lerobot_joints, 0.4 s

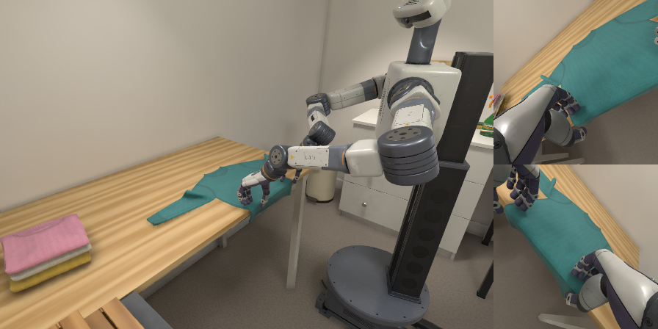R joints 70 -11 -98 91 -145 95 -77, 423 191 807, 0 0 -100, 100 2 0, 33, tips 15 23 124, 21 71 126, 4 71 125, -13 71 122, -27 73 109. L joints 42 83 -64 112 60 -37 27, 488 388 807, 0 0 -100, -97 23 0, 33, tips 15 -23 124, 21 -71 125, 4 -70 125, -13 -71 121, -27 -73 109. Torso joints 642. Base. Camera 232 1142 1315, 33 -85 -42, -93 -36 1
{"right_j1.pos": 70.3, "right_j2.pos": -11.1, "right_j3.pos": -98.0, "right_j4.pos": 91.1, "right_j5.pos": -145.4, "right_j6.pos": 95.0, "right_j7.pos": -77.4, "right_grip.pos": 34, "right_thumb_x.pos": 15.3, "right_thumb_y.pos": 23.1, "right_thumb_z.pos": 124.3, "right_index_x.pos": 20.7, "right_index_y.pos": 70.7, "right_index_z.pos": 125.5, "right_middle_x.pos": 3.9, "right_middle_y.pos": 70.8, "right_middle_z.pos": 125.0, "right_ring_x.pos": -12.9, "right_ring_y.pos": 70.8, "right_ring_z.pos": 121.7, "right_little_x.pos": -27.2, "right_little_y.pos": 73.1, "right_little_z.pos": 109.4, "left_j1.pos": 42.4, "left_j2.pos": 82.9, "left_j3.pos": -64.2, "left_j4.pos": 111.8, "left_j5.pos": 60.1, "left_j6.pos": -37.4, "left_j7.pos": 26.7, "left_grip.pos": 34, "left_thumb_x.pos": 15.1, "left_thumb_y.pos": -23.0, "left_thumb_z.pos": 124.3, "left_index_x.pos": 21.4, "left_index_y.pos": -71.0, "left_index_z.pos": 124.8, "left_middle_x.pos": 4.3, "left_middle_y.pos": -70.2, "left_middle_z.pos": 125.0, "left_ring_x.pos": -12.7, "left_ring_y.pos": -71.0, "left_ring_z.pos": 121.4, "left_little_x.pos": -27.1, "left_little_y.pos": -72.5, "left_little_z.pos": 109.4, "t1.pos": 641.7, "forward.pos": 0.0, "left.pos": 0.0, "turn_left.pos": 0.0}

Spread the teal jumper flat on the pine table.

{"right_j1.pos": 71.0, "right_j2.pos": -10.8, "right_j3.pos": -95.9, "right_j4.pos": 92.2, "right_j5.pos": -144.7, "right_j6.pos": 96.7, "right_j7.pos": -78.6, "right_grip.pos": 34, "right_thumb_x.pos": 15.3, "right_thumb_y.pos": 22.9, "right_thumb_z.pos": 125.1, "right_index_x.pos": 20.5, "right_index_y.pos": 71.0, "right_index_z.pos": 125.5, "right_middle_x.pos": 3.9, "right_middle_y.pos": 71.0, "right_middle_z.pos": 125.1, "right_ring_x.pos": -12.9, "right_ring_y.pos": 70.2, "right_ring_z.pos": 122.3, "right_little_x.pos": -27.2, "right_little_y.pos": 73.3, "right_little_z.pos": 109.4, "left_j1.pos": 43.8, "left_j2.pos": 83.6, "left_j3.pos": -63.2, "left_j4.pos": 112.7, "left_j5.pos": 62.3, "left_j6.pos": -39.3, "left_j7.pos": 25.6, "left_grip.pos": 34, "left_thumb_x.pos": 15.1, "left_thumb_y.pos": -22.8, "left_thumb_z.pos": 124.2, "left_index_x.pos": 21.4, "left_index_y.pos": -70.8, "left_index_z.pos": 124.8, "left_middle_x.pos": 4.3, "left_middle_y.pos": -70.3, "left_middle_z.pos": 125.1, "left_ring_x.pos": -12.8, "left_ring_y.pos": -71.1, "left_ring_z.pos": 121.4, "left_little_x.pos": -27.1, "left_little_y.pos": -72.7, "left_little_z.pos": 109.4, "t1.pos": 641.6, "forward.pos": 0.0, "left.pos": 0.0, "turn_left.pos": 0.0}
